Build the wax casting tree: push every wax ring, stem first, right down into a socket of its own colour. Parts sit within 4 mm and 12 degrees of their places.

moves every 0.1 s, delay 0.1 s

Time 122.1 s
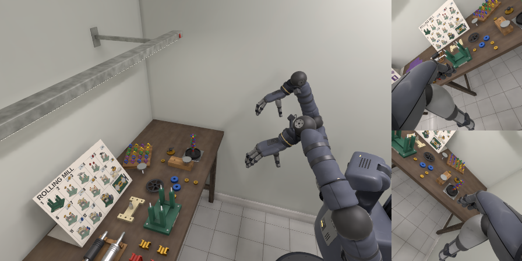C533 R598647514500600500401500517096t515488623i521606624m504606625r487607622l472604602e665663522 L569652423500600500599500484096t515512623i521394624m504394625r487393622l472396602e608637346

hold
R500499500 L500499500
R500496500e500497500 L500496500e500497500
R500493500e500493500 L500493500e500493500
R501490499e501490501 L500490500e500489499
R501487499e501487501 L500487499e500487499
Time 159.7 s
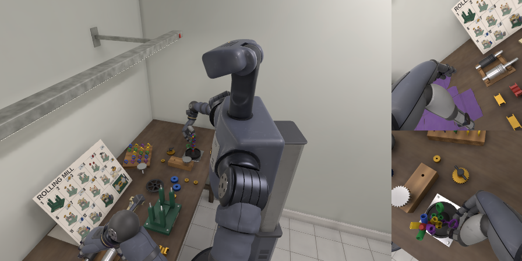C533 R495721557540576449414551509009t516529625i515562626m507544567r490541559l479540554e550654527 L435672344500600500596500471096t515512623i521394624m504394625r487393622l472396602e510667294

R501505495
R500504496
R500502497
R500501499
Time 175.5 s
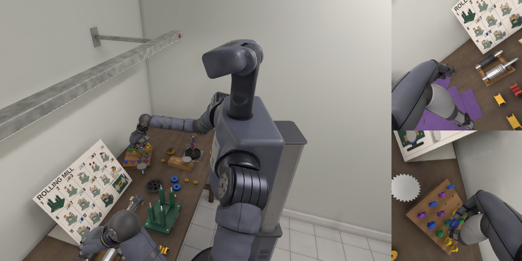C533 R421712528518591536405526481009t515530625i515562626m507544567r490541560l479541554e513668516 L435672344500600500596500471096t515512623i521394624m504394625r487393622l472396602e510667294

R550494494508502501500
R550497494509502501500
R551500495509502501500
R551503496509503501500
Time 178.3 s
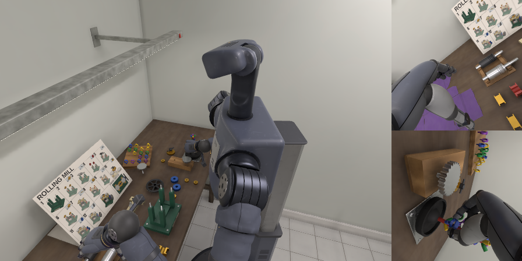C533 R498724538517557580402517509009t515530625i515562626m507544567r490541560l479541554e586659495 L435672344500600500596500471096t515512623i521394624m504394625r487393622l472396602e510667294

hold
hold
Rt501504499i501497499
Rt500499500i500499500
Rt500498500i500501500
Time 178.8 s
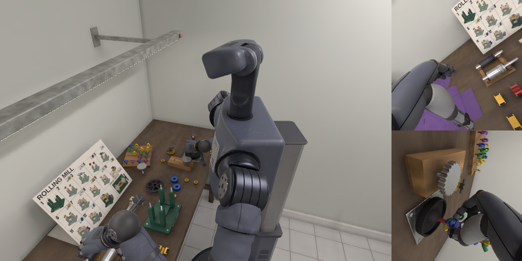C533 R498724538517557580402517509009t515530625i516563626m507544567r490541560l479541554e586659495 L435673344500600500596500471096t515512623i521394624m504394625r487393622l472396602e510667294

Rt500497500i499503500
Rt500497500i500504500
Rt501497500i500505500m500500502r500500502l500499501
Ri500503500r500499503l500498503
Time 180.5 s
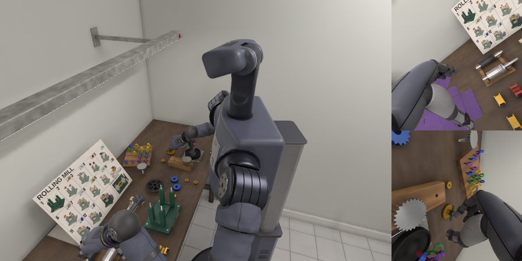C533 R475717531512576564404525488016t515526625i515569626m506544574r490540566l479539560e571655516 L434672345500600500596500471096t515512623i521394624m504394625r487393622l472396602e510667294

R447503502490495498500
R447505502491496498500
R447506501491496498500
R447505500492496499500
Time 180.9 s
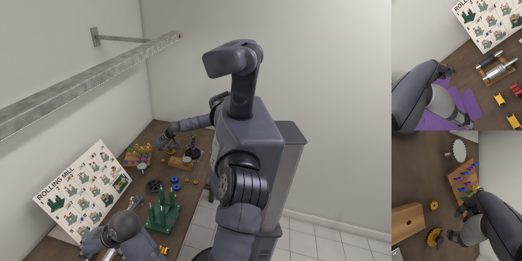C533 R451719532511584553406526478016t515526625i515569626m506544574r490540566l479539560e548656527 L435672344500600500596500471096t515512623i521394624m504394625r487393622l472396602e510667294

R447505500494497499500
R447505499494497499500
R446504500495497500500
R446503501496498500500
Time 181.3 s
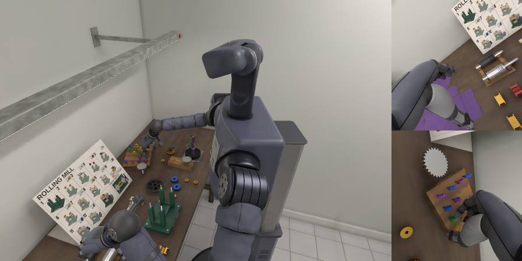C533 R428722532511588545408527471016t515526625i515569626m506544574r490540566l479539560e525660525 L435672344500600500596500471096t515512623i521394624m504394625r487393622l472396602e510667294

R449503502496498500500
R454502503496498500500
R464502504497498500500
R475502504
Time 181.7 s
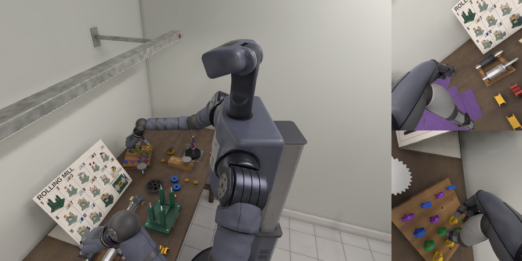C533 R407723533511591540409526467016t515526625i515569626m506544574r490540566l479539560e503663517 L434673344500600500596500471096t515512623i521394624m504394625r487393622l472396602e510667294

R485502504
R494501502500500501500
hold
hold
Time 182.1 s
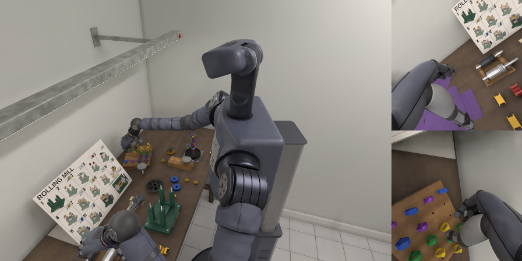C533 R401724534511591539409525466016t515526625i515569626m506544574r490540566l479539560e494661513 L435673344500600500596500471096t515512623i521394624m504394625r487393622l472396602e510667294

R501499501500500500500
hold
R500504502
R501512505499500499500
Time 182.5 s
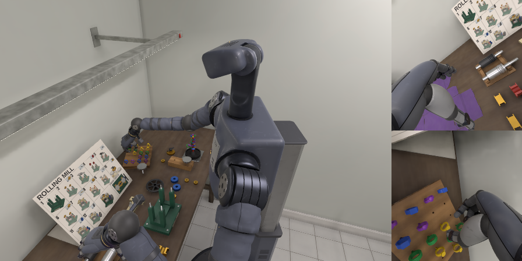C533 R402724535511591539409525466016t515526625i515569626m506544574r490540566l479539560e495661514 L435673344500600500596500471096t515512623i521394624m504394625r487393622l472396602e510667294

R502516507
R502517507
R502514506
R501509504
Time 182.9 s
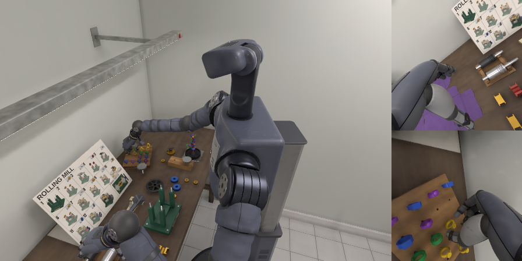C533 R402731537512592538410526466016t515526625i515569626m506544574r490540566l479539560e493662512 L435673344500600500596500471096t515512623i521394624m504394625r487393622l472396602e510667294

R501505502500500500500
hold
R500500500
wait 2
Rt500506500i500494500
hold
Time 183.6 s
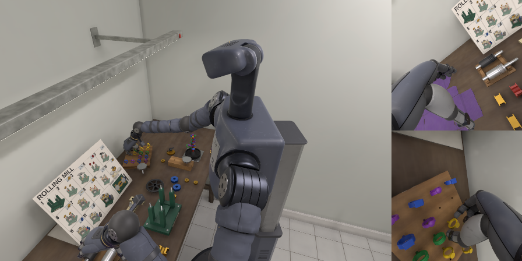C533 R403733538512592538410526466016t515526625i515569626m506544574r490540566l479539560e492662511 L435673344500600500596500471096t515512623i521394624m504394625r487393622l472396602e510667294

Rt500506500i500494500
Rt500502499
Rt500506498i501494498m500500499r500500499l500500499
Rt500507498i501493498m500500497r500500497l500500497
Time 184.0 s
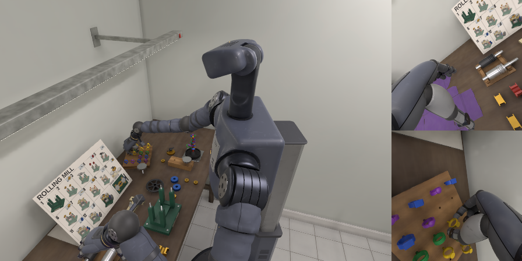C533 R403733538512592538410526466009t515530625i515564626m506544574r490540566l479539560e492662511 L435672344500600500596500471096t515512623i521394624m504394625r487393622l472396602e510667294

R500496500t500508498i501492498
R500490500i501493498m500500497r500500497
R502482501499502501500m500500497r500500497l501501498
R505475502498505501500m500500497l501501498
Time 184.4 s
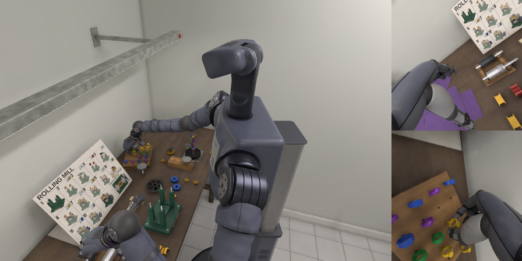C533 R403731538512592538410526466008t515530624i515563626m507544571r490540563l478539557e492662512 L435673344500600500596500471096t515512623i521394624m504394625r487393622l472396602e510667294

R514472504496510502500
R527472508494514504500t501507498m500500497r500501498l500500498
R539476513493517504500
R545479516492517504500
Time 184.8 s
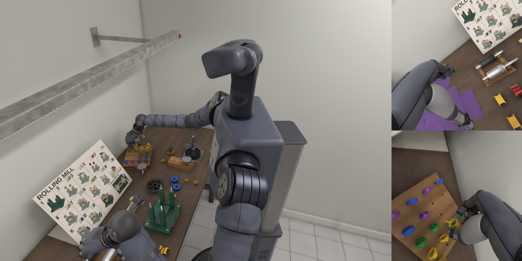C533 R409720540513594532405521477008t515530624i515563625m507544568r490541560l479540555e503661519 L434673344500600500596500471096t515512623i521394624m504394625r487393622l472396602e510667294

R548482518492517505500e552494519
R548485520492517505500
R548487520492517504500
R547489521493517504500
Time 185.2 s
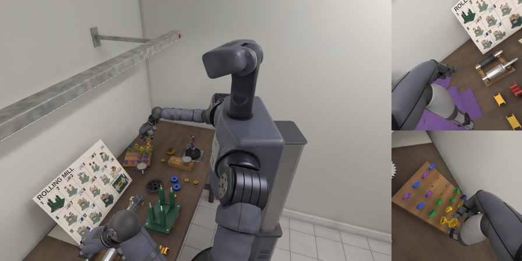C533 R429712547512598517401512501008t515530624i515563625m507544566r490541559l478540554e526658527 L435673345500600500596500471096t515512623i521394624m504394625r487393622l472396602e510667294

R547492521493518503500
R546494520492518503500
R545495520493517504500
R545496519493517504500
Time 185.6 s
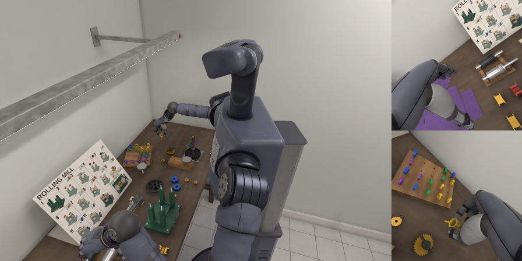C533 R449707555508600503404507526008t515530624i515563625m507544566r490541559l478540554e546656527 L435672344500600500596500471096t515512623i521394624m504394625r487393622l472396602e510667294

R544497517493517504500
R543498515493517504500
R542499513493517504500
R541500511493517504500
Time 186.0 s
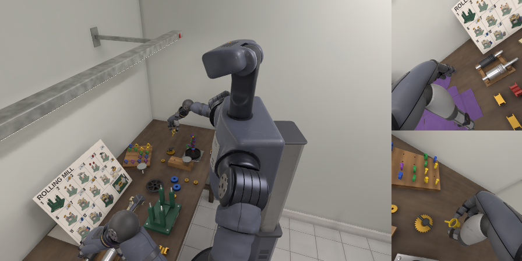C533 R468706562500600491413504549008t515530624i515563625m507544566r490541559l478540554e561659519 L435672344500600500596500471096t515512623i521394624m504394625r487393622l472396602e510667294

R540502508493516504500
R540503504493516504500
R539504500493516504500
R538505497493516503500
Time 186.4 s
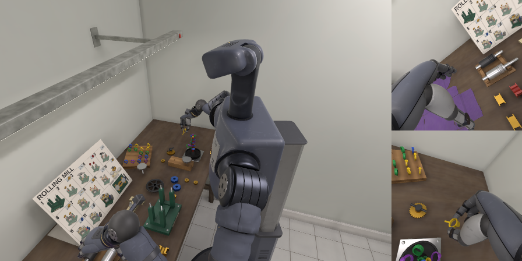C533 R486706565490598482428505569008t515530624i515563625m507544566r490541559l478540554e572662509 L435672344500600500596500471096t515512623i521394624m504394625r487393622l472396602e510667294

R535507493493515503500
R532508489494515504500
R529510485494515504500
R526512481494514504500
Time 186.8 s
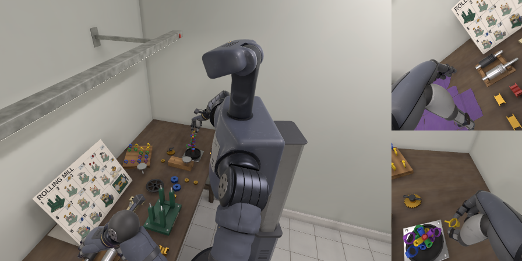C533 R501709562479595475445509583008t515530624i515563625m507544566r490541559l478540554e580665496 L435672344500600500596500471096t515512623i521394624m504394625r487393622l472396602e510667294

R521513479494514504500
R515515478494514503500
R507516480494512503500
R500516485495510503500t502507499
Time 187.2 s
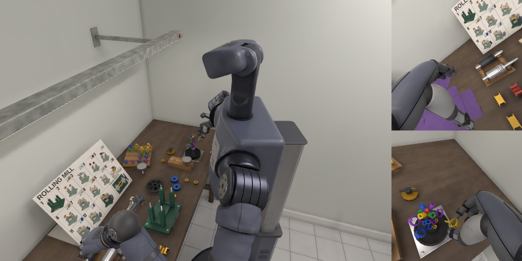C533 R510714553468591473464515592008t515530624i515563625m507544566r490541559l478540554e584669480 L435672344500600500596500471096t515512623i521394624m504394625r487393622l472396602e510667294

R497512492497507502500
R497506497
hold
hold
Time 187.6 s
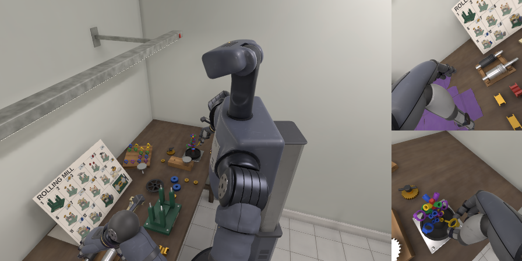C533 R509719549462588472473518595008t516530625i515563625m507544566r490541559l478540554e582672474 L435673344500600500596500471096t515512623i521394624m504394625r487393622l472396602e510667294

hold
R500502500
R498504499500501501500
R496505499
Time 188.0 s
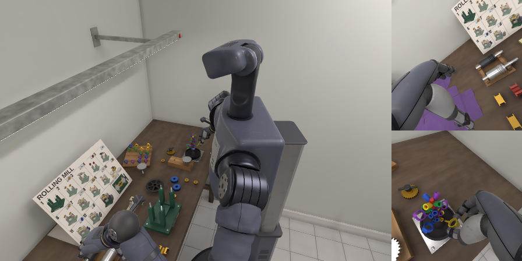C533 R509720549462588472473518595008t516530625i515563625m507544566r490541559l478540554e582672474 L435672344500600500596500471096t515512623i521394624m504394625r487393622l472396602e510667294

R495505499
R495505500
R495505500
R496504500
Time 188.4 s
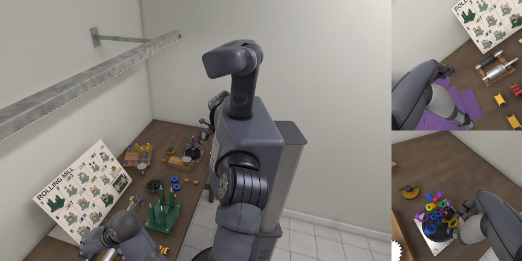C533 R507722548461588473474518595008t516530625i515563625m507544566r490541559l478540554e581673474 L435673344500600500596500471096t515512623i521394624m504394625r487393622l472396602e510667294

R496504499
hold
R499501500t500507498
hold
